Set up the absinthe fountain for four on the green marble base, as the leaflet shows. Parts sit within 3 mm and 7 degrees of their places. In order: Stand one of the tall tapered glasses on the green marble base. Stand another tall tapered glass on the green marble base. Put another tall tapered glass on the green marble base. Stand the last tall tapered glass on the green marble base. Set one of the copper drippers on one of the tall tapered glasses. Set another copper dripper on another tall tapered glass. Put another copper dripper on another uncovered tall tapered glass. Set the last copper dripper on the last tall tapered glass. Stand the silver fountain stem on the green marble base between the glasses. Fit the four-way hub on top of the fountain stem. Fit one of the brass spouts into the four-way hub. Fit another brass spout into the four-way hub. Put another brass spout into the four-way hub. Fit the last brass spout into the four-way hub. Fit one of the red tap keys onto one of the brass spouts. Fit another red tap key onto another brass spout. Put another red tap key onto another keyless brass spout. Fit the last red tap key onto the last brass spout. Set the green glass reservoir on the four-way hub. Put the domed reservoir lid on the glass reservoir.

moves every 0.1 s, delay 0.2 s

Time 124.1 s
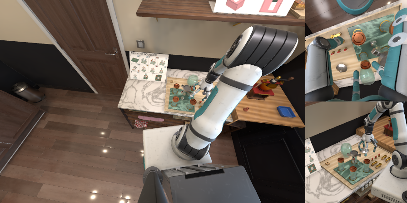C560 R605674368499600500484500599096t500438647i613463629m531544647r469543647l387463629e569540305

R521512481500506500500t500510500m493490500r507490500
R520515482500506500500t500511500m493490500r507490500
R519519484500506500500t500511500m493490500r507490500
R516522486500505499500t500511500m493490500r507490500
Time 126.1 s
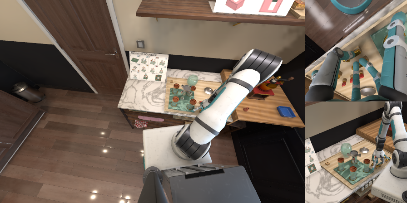C560 R624717351500600500514500599018t500482645i609465633m510513645r490514645l389464631e594563318

Rl498499498
Rl498499498
R500499499
R500503499l499500499
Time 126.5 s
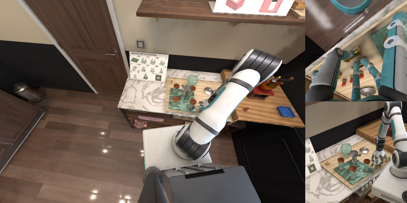C560 R624717351500600500514500599024t500480647i609465632m512516647r488516647l388464630e594563318

R500510499
R499514499
R499513499
R499508499
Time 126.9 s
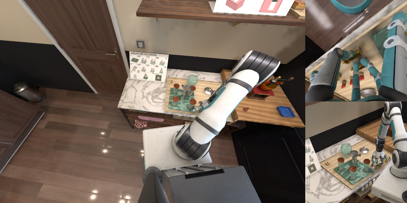C560 R624721351500600500514500599025t500480647i609465632m512516647r488516647l388463630e595566320

R500503499500500500500
R500500499
hold
Rt500504500m498497500r502497500
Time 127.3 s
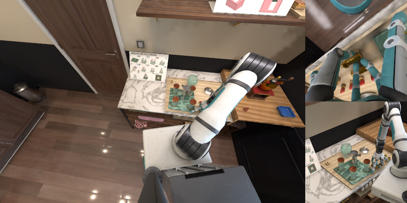C560 R624723351500600500514500599025t500480647i609465632m512516647r488516647l388463629e596568320

Rt500506500m497496500r503496500
Rm497496500r503496500
Rt500506500m497496500r503496500
Rt500506500m497496500r503496500
Rt500502499m499499499r501499499
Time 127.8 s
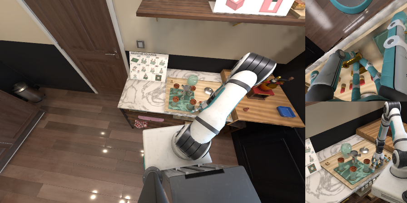C560 R624723351500600500514500599016t500485647i609465632m510513647r490513647l388463629e596568320

Rt500508495i502499498m496494496r504494496l502501502
Rt500514490i499500501m493489492r507489492l505502505
Rt500518488i496501503m491486490r509486490l506502505
Rt500516489i494502505l506502505
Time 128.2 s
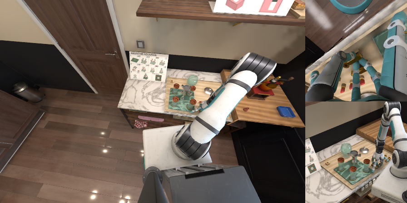C560 R624723351500600500514500599013t500487647i609465633m509513647r492513647l388464630e596568320

Rt500516490i494502505l506502505
Ri494502505l506502505
Ri496501503m493487492l506502505
hold
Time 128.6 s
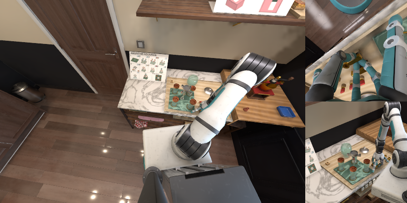C560 R624723351500600500514500599011t500488646i604467637m507512646r493512646l395466636e596568320

hold
hold
Ri499500501m494486492r507486491
R499498499
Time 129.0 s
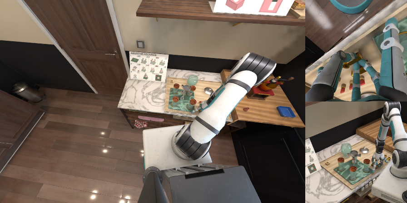C560 R624723351500600500514500599011t500488646i601467640m507512646r493512646l400468640e596568320

hold
hold
hold
R499493499
R499485499
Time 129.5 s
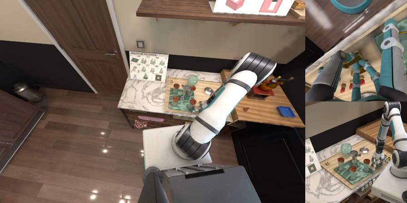C560 R624723351500600500514500599011t500487646i599468640m507512646r493512646l400468640e596568320

R499477499r506486492
R499471499
R499460499
R498451500500501500500
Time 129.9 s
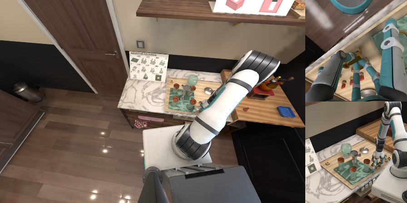C560 R624716351500600500514500599011t500487646i599468640m507512646r493512646l400468640e593561317

R494447502500505500500
R490449505500510500500m495486492r506485491
R485456509499515500500
R482463511499518500500
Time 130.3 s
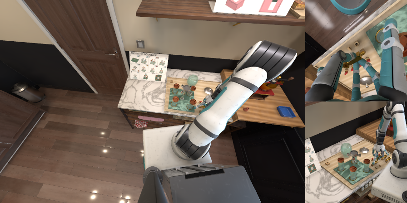C560 R622695352500600500519499598011t500487646i599468640m507512646r492512646l400468640e583547308

R479470513500518500500
R477476515501518500500
R475480516500518500500
R473483516500518500500
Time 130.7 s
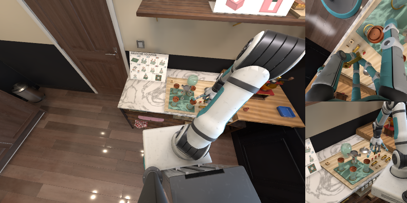C560 R616682357501600500541500591011t500487646i599468640m507511646r493511646l400468640e575542304

R472485518501518500500
R471486518501518500500
R470487520500518500500m496485492r505485491
R469490520500516500500
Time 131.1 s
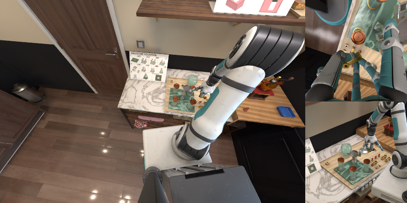C560 R603673366501600500567499574011t500487646i599468640m507511646r493511646l400468640e566538303

R474497516500512500500
R482504511501508501500
R491509505501504501500
R498510501
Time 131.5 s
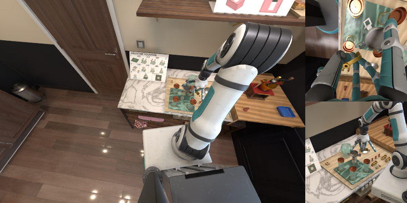C560 R591671374502600500581499559011t500487646i599468640m508511646r493511646l400468640e562538306

R501506499
hold
hold
Rm496486492r504485492
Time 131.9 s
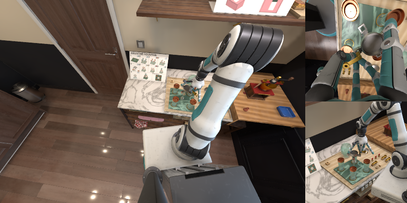C560 R589674375501600500582499557011t500487646i599468640m508511646r493511646l400468640e563540308

hold
hold
R501500499
hold
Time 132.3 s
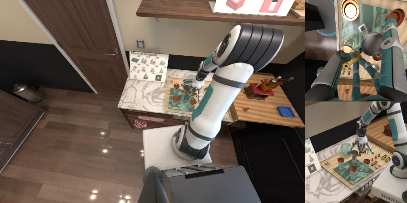C560 R589674375501600500582499557011t500487647i599468640m508511646r492511646l400468640e563540308

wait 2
R500500499
R501502499499500500500
R501503499
R500504499499500500500
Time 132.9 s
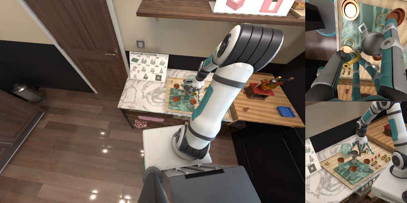C560 R590675375501600500582499557011t500487647i599468640m508511646r492511646l400468640e563540309

R500504498m497486492r503484491
R500504498
R500505499
R500505499
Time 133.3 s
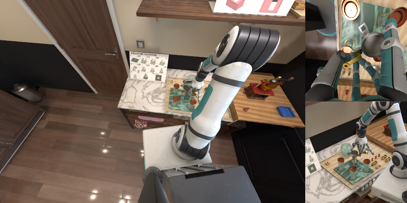C560 R590677375501600499582500557011t500487647i599468640m508511646r492511646l400468640e563541310

R500504499
R500504499
hold
hold
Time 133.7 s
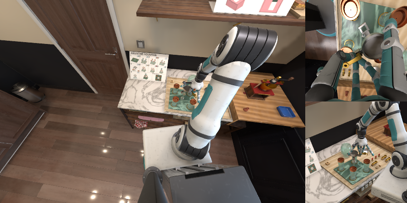C560 R590679375501600499582500557010t500486647i599468640m508510645r492510646l400468640e564542311

hold
R500500498t500510495m499493497r502492496
Rt500499500m500499500r500499500
Rm500501500r500501500
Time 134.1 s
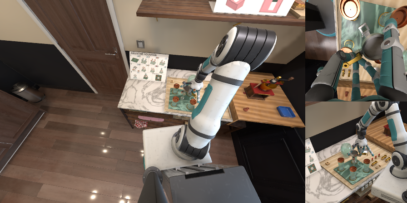C560 R590680375501600499582500557011t500486647i599468640m508511645r492510646l400468640e564542312

Rm501501500r499501500
Rt500500499
Rm502501499r499501499
Rt500495499i501500499m504504499r497504499l499500499
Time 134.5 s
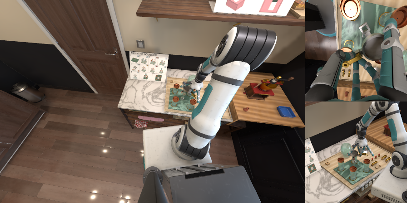C560 R590680375501600499582500557014t500484647i599468640m508512646r491512646l400468640e564542312

Rt500495499i507498495m505505500r496504500l494498495
Ri508498494m504504501r497504501l495498496
Rt500499500i508497493m501502501l488496490
Ri505498496m500500501
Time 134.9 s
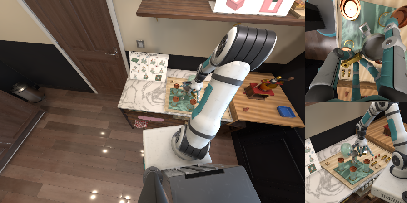C560 R590680375501600499582500557024t500479646i604466637m512516645r488515646l400468640e564542312

Rl491497493
Ri505499496l495498496
Rl496499497
Ri504499497l496499496
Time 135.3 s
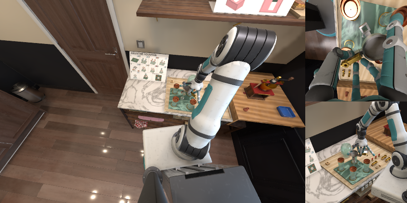C560 R590680375501600499582500557025t500479646i608465634m512517646r488516646l391465633e564542312

R501495499i504499496
R501488499i503499497l497499497
R502481498i503499497
R505477497500499500500
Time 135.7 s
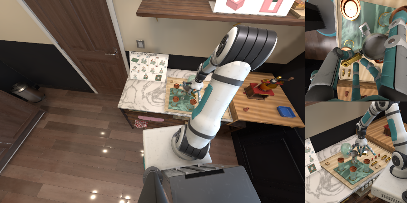C560 R590678375501600499582500557025t500479646i610465632m512516646r488516646l388464630e564541310

R516480493500497500500
R530488488500495500500i503499497
R541497483500492501500
R546504481500490501500
